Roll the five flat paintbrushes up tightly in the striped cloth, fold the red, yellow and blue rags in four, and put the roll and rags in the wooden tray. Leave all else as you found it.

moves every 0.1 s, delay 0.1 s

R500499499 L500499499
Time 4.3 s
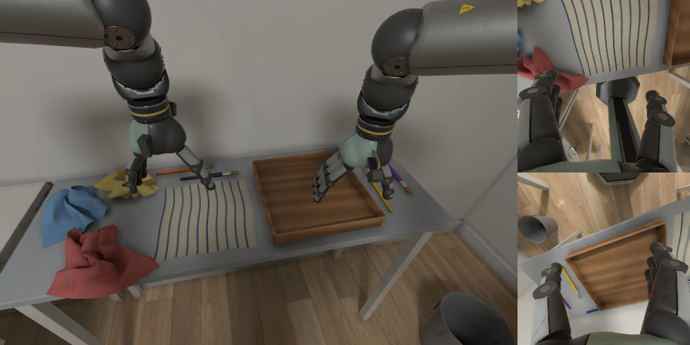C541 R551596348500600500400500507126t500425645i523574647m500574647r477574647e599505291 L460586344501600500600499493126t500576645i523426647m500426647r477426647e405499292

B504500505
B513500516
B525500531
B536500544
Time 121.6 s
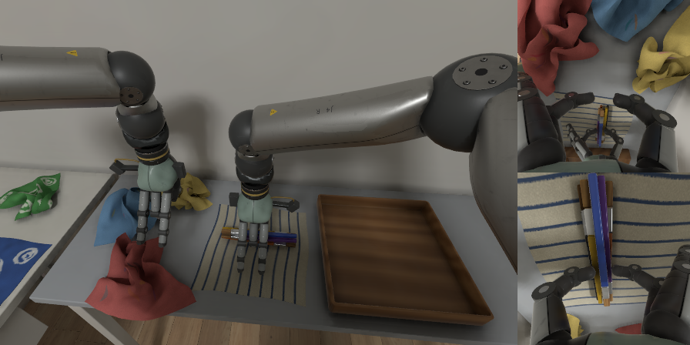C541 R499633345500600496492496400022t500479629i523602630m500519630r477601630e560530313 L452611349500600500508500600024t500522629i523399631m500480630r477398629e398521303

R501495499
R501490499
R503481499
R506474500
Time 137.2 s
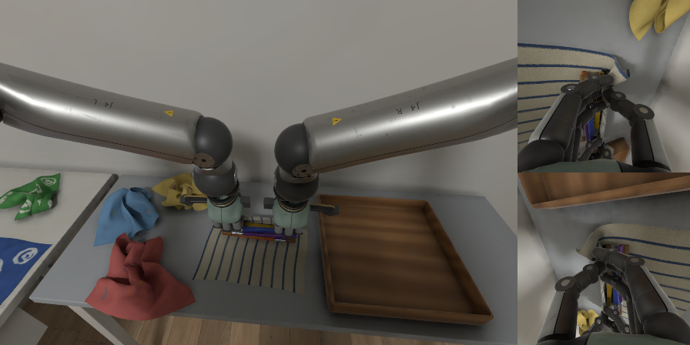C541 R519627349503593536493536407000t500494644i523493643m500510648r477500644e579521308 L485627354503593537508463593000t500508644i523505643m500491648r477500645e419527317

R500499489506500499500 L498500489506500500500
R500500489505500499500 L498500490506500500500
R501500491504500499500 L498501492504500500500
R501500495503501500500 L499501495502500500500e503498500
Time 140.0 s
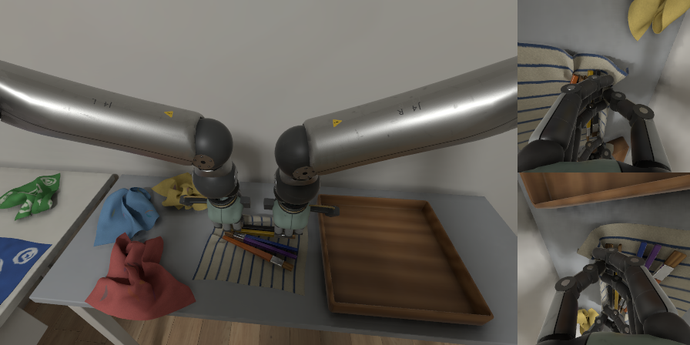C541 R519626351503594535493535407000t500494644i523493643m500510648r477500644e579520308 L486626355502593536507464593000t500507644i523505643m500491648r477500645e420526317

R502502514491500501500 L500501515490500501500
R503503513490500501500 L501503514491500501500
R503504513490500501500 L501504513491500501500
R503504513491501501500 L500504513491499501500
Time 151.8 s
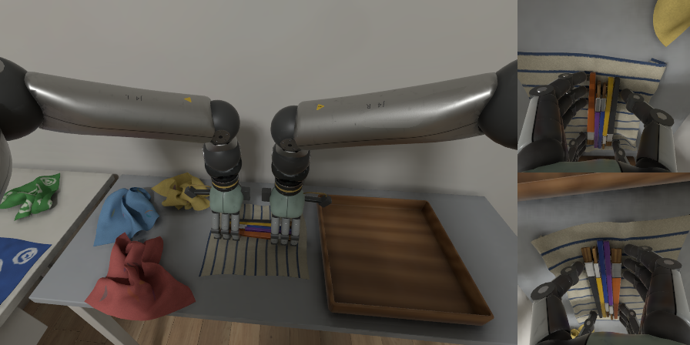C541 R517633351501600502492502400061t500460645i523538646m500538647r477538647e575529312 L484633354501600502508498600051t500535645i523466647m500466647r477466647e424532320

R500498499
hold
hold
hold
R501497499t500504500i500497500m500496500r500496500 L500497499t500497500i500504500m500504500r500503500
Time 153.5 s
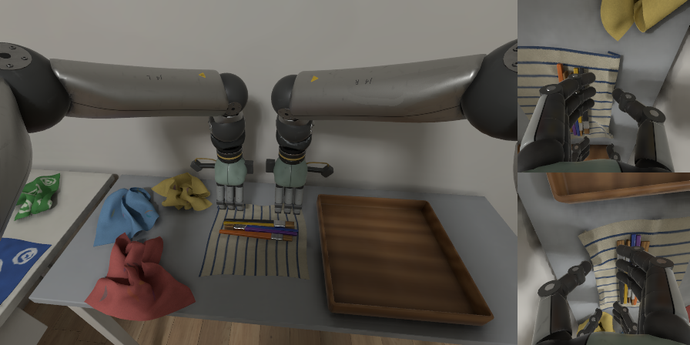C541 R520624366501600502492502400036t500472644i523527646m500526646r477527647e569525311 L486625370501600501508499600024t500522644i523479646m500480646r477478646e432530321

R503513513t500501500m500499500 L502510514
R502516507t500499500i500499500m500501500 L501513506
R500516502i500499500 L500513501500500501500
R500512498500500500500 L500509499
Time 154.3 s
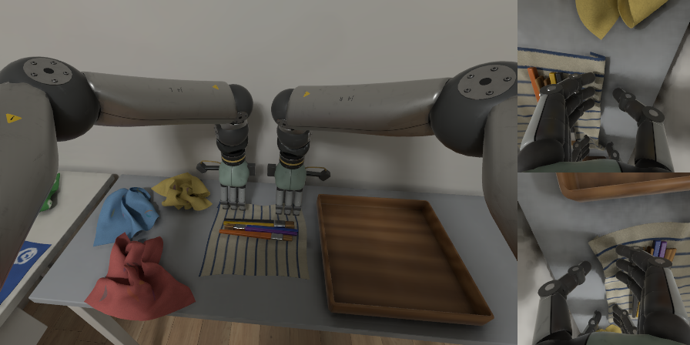C541 R521632371500600501492501400037t500472645i523526647m500526647r477526646e564532313 L487633375500600501508499600026t500523645i523479647m500479647r477479646e439534323

hold
R500500497 L500500497
R500501497500500501500 L499501496
R500502497 L499501496501500500500
R500502497 L499501496
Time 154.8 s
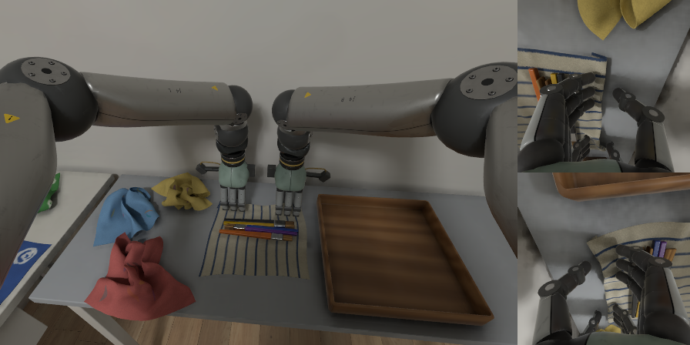C541 R521633371500600501492501400037t500472645i523526647m500526647r477526646e565532313 L486633374500600501508499600026t500523645i523479647m500479647r477479646e438534323

R500500498501500500500
hold
hold
Lr500499500
Rt500501500i500498500m500498500r500499500 Lt500497499i500501500m500501500r500500501
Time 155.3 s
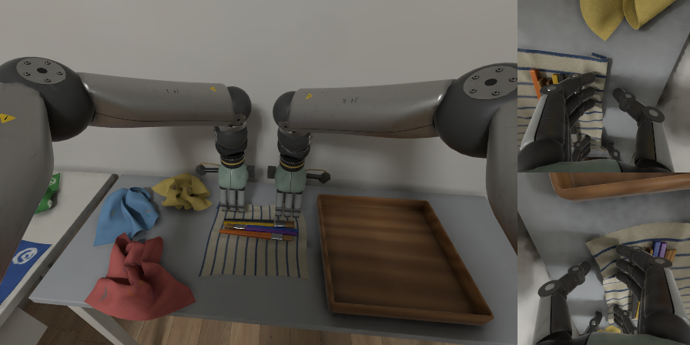C541 R521633371500600502492502400037t500472645i523526647m500526647r477526646e566533313 L486633374500600502508498600025t500523645i523479647m500480646r477480646e437534323

Rt500504500i500495500m500495500r500495500 Lt500494499i500505500m500504500r500504500
R500500498i500495500m500495500 L500501498m500504500
Rt500504500i500495500m500495500r500496500 Lt500495500i500505500m500504500r500504500
R500499498t500504500i500495500m500495500r500496500 Lt500496500i500505500m500504500r500504500
Rt500504500i500495500m500495500r500496500 L500501498500501499500t500496500i500505500m500504500
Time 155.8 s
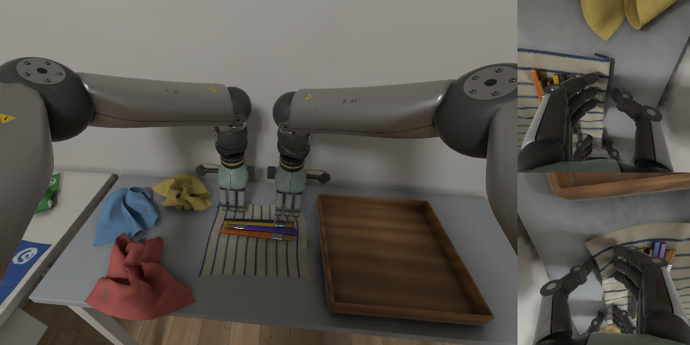C541 R521633370500600502492502400029t500475645i523521647m500522647r477522646e566533314 L486633374500600502508498600016t500518645i523484646m500483646r477484646e437534323

R500499498t500504500i500495500m500495500r500496500 Lt500496500i500504500m500504500r500504500
Rt500504500i500495500m500495500r500496500 L500501499500500500500t500496500i500504500m500504500
Rt500504500i500495500m500495500r500496500 L500501499t500496501i500504501m500504501r500503501
R501499498t500504500i500495500m500494500r500496500 Lt500496501i500504501r500503501
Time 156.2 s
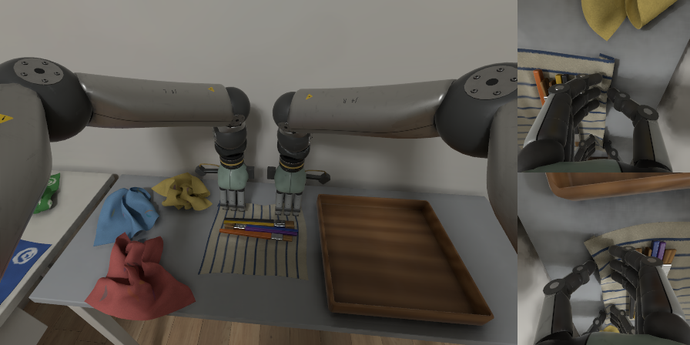C541 R520633370500600502492502400019t500480645i523515647m500516647r477517646e566532314 L486633373501600502508498600007t500513645i523489646m500488646r477488646e437534323

Rt500504500i500495500m500494500r500495500 L500501498t500495500i500504500m500504500r500504500
Rt500504500i500495500m500494500r500495500 Lt500494500i500505500m500505500r500505500
Rt500504500i500495500m500494500r500495500 Lt500494499i500505500m500505500r500504500
R500499498t500504500i500495500m500494500r500495500 Lt500494499i500505500m500502500r500504500
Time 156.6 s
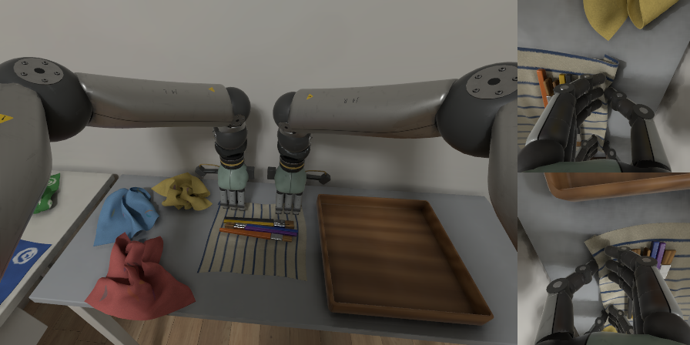C541 R521633370500600502492502400008t500484645i523510647m500509647r477512646e566532314 L486633373500600502508498600000t500509646i523494646m500492647r477492646e436534323

Rt500504500i500495500m500494499r500495500 L500502498t500498499i500504500m500500499r500505500
Rt500504500i500494500m500494499r500495500
Rt500504500r500495500 Lt500497499i500501500m500501500r500502500
Rt500505500i500496499r500495500 Lt500492497i500502499m500504499r500501499
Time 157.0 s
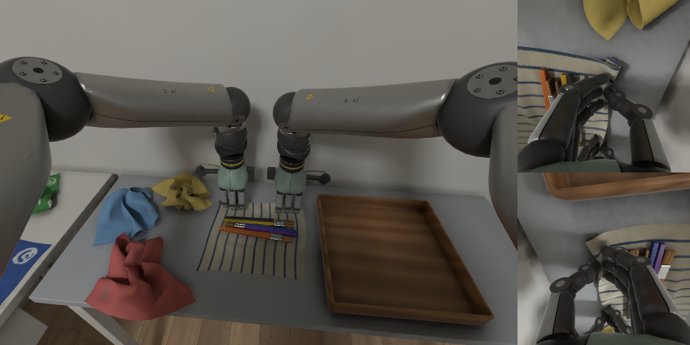C541 R520633369500600502492502400000t500487645i523504647m500504647r477506647e567532313 L486633373500600502508498600000t500509646i523499647m500491647r477497647e436534323

Rt500506500r500495500 Lt500488495i500505498m500506498r500503498
Rt500502499m500496499r500499500 Lt500485492i500506496m500508497r500505497
Rt500508497i500496499m500492497r500497499 Li500505497r500504498
Rt500513494i500494498m500489495r500495497
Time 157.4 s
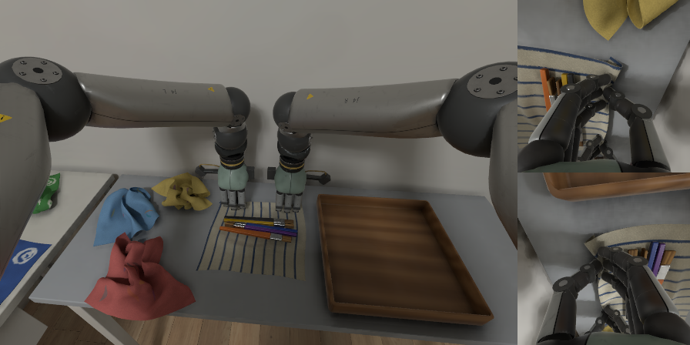C541 R520633369500600502492502400000t500488646i523500646m500505649r477502647e567532313 L486633373500600502508498600000t500507646i523503645m500491647r477499645e436534323

Rt500515493i500494498m500488495r500494497 Lt500486493
R500498498i500496498 L500500498
R500497498500500499500 L500499497
R501496497 L500497496
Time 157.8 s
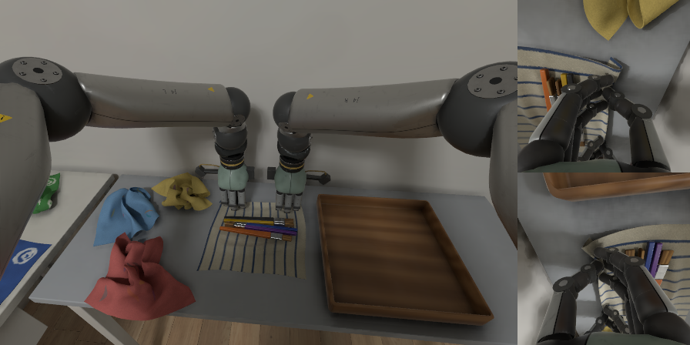C541 R520633369500600502492502400000t500490645i523495644m500506649r477498645e567532313 L486633373500600502508498600000t500507645i523505643m500490647r477501644e436534322

R500494496 L499494496501500500500
R500493496501500500500 L499493496
R500493496 L500493496501500500500
R501495497 L500494496
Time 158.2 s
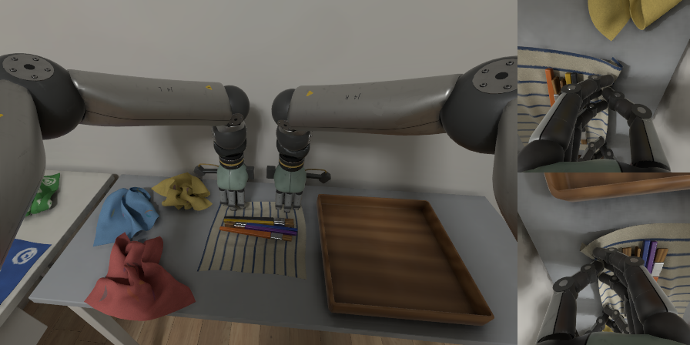C541 R520631368500600502492502400000t500490645i523494644m500506649r477497645e567530313 L486632371500600502508498600000t500507645i523505643m500490647r477501644e435533322

R501497497 L500495497
R501498498
hold
hold
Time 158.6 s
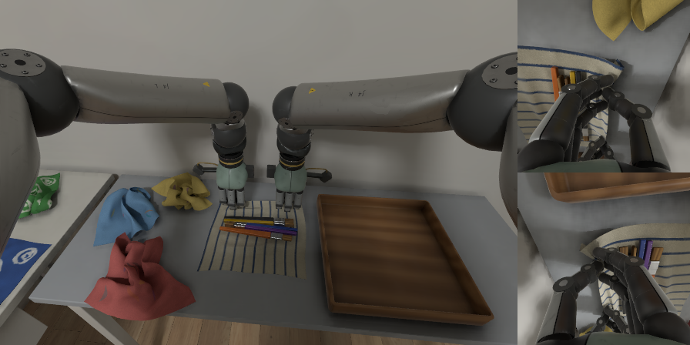C541 R520629368500600503492503400000t500490645i523494644m500506649r477497644e568529312 L486630371500600503508497600000t500507645i523505643m500490647r477501644e434532321

hold
hold
R500499497501500500500 L500499498501500500500
R500498496 L500498496
R500497494502500500500 L500497494502500500500
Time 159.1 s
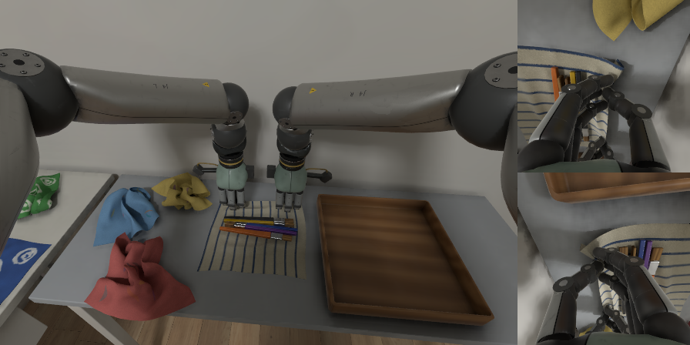C541 R520629367501600503492503400000t500490645i523494644m500506649r477497644e568529312 L486630370501600504509496600000t500507645i523505643m500490647r477501644e433532321

R499497492502500500500 L499496492502499500500
R499496491503500500500 L499496490502499500500
R500496491503500500500 L500496491503500500500
R500497491503500500500 L500496491503500500500
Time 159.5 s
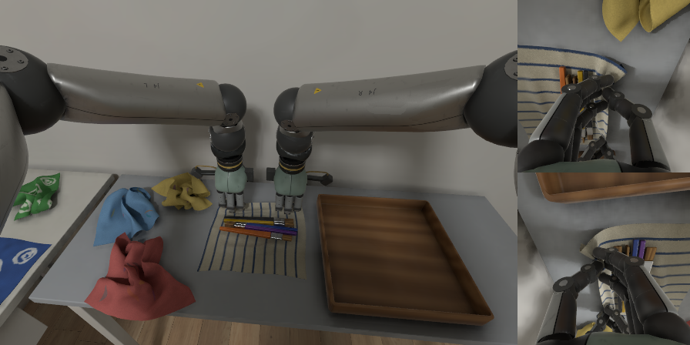C541 R520628364501600507492507401000t500490645i523494644m500506649r477497644e571528312 L486629367500600507508493599000t500507645i523505643m500490647r477501644e430531321

R500498491502500500500 L499496491502500500500
R499498490502500500500 L499498490502500500500
R499499490502500499500 L499499490502500500500
R500499490502500499500 L499500489502500500500
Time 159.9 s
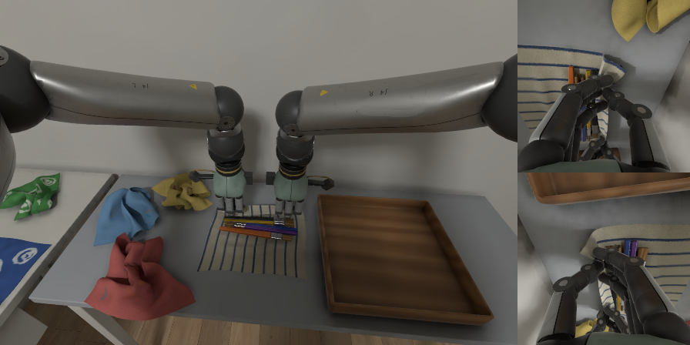C541 R520628361501599510492510401000t500490645i523494644m500506649r477497644e574526311 L486628364500599510508490599000t500507645i523505643m500490647r477501644e427529320

R500500491502500500500 L499500490502500500500
R500500490502500500500 L500500490502500500500
R500500490502500500500 L500500490
R499500490 L499500490501500499500
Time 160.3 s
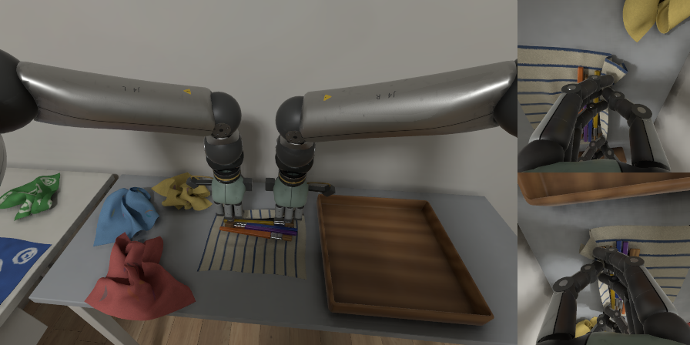C541 R520628357501599513492513401000t500490645i523494644m500506649r477497644e576525310 L485628360501599513508487599000t500507645i523505643m500490647r477501644e424529319

R499500491501500500500 L499500491502500499500
R499500491501500500500e500497499 L499500490
R500500491502500500500 L499500490501500500500
R500500490 L499500490501500500500
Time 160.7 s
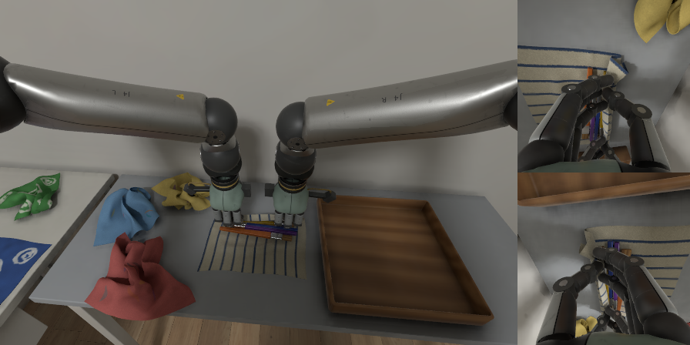C541 R519628354501599515492515401000t500490645i523494644m500506649r477497644e578525310 L485628356501599515508485599000t500507645i523505643m500490647r477501644e422529318

R500501490501500500500 L500501491
R499501491 L500501491501500500500
R499501491501500500500 L499500491
R500500492 L499500492501500500500
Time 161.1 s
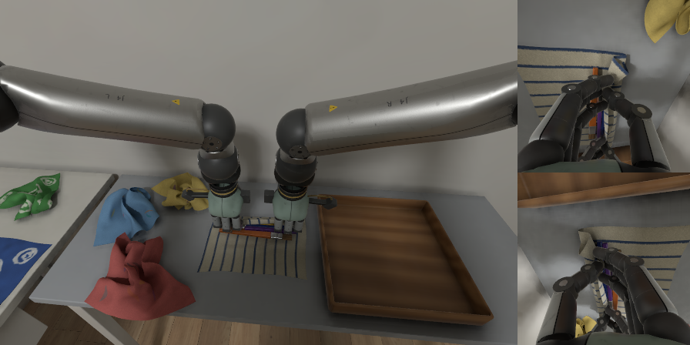C541 R519629350501599517492517402000t500490645i523494644m500506649r477497644e579524309 L485629353502599517508483598000t500507645i523505643m500490647r477501644e420529318

R500499495 L500500495
R500499497 L500500497
hold
hold
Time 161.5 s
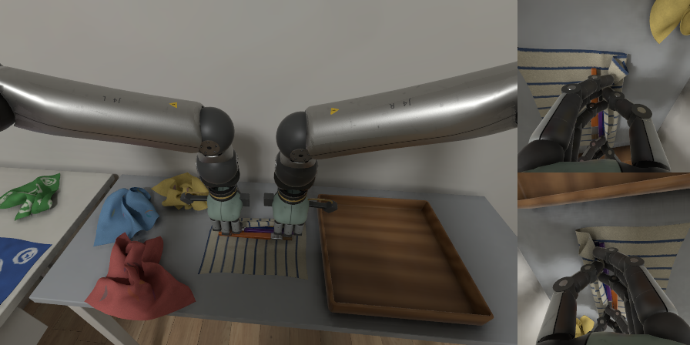C541 R519629348501598517492517402000t500490645i523494644m500506649r477497644e579524309 L485629351502598517508482598000t500507645i523505643m500490647r477501644e419529318

L500499499
hold
R501500498t500506496i500507502m500495496r500506501 L500499498t500495496i500493502m500503498r500494501
R500500496499500500500t500493499i500521503m500508498r500519502 L500499497499500501500t500509499i500481503m500493500r500482503
R500499494498500500500t500484500i500526503m500517498r500520502 L500499495498500501500t500519500i500473503m500486500r500481502
R500499494498500500500t500482501i500519501m500519499r500522502 L500499494497500500500t500521501m500485501r500480502
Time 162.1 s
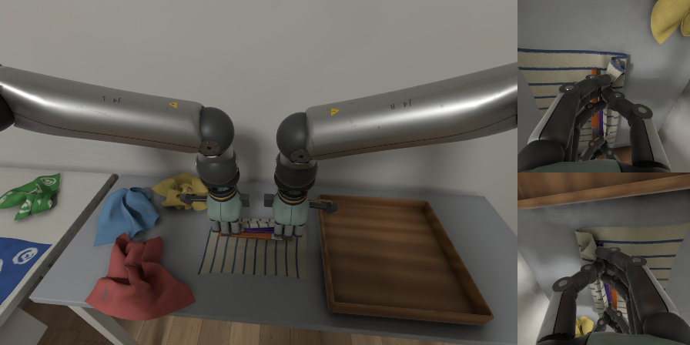C541 R519629348501599516492517402000t500490644i523501645m500508647r477503645e579524309 L485629351501599517508483598000t500507644i523498645m500489646r477496645e420529318

R500500493497500500500t500487501i500515501m500513500 L500500493497500500500t500514500i500486500m500490500
R500500492497500500500t500494500i500509500r500509500 L499500493497500500500t500507500i500493500r500492500
R500500493497500500500 L500500494497500501500e503499501
R500500493497500501500 L500500494497500501500e504498501
